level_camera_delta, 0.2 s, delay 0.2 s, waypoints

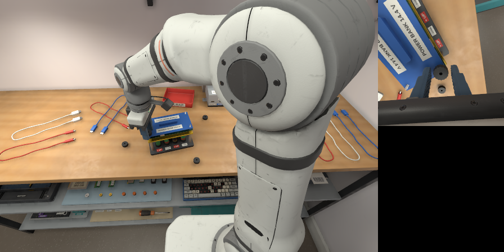R -143 463 390, 0 100 0, -16 0 -99, 33. Base. Camera 582, 0 74 67, 100 0 0

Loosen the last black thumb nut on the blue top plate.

R500501500500526501486 B499500500
